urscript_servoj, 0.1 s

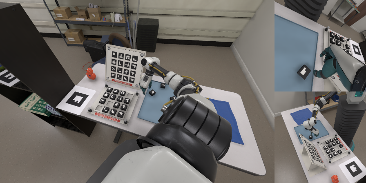R joints 7 55 76 81 -96 -100, 323 -522 79, -3 -16 -99, 0 99 -16, 36, tips 15 11 124, 15 82 126, 6 43 74, -10 41 66, -21 40 59. Torso joints 415. Base. Head -50 51. Camera 42 -65 732, 40 -48 -78, -77 -64 0
servoj([0.1268, 0.9591, 1.3241, 1.4194, -1.6695, -1.7446])
rq_move(158)
set_thumb([0.015, 0.011, 0.124])
set_index([0.015, 0.082, 0.126])
set_middle([0.006, 0.043, 0.074])
set_ring([-0.010, 0.041, 0.066])
set_little([-0.021, 0.040, 0.059])
set_torso([0.415])
set_base([0.000, 0.000, 0.0000])
set_head([-0.8738, 0.8914])

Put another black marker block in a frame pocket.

servoj([0.0746, 1.0103, 1.2557, 1.4077, -1.8405, -2.0697])
set_base([0.000, 0.000, 0.0001])
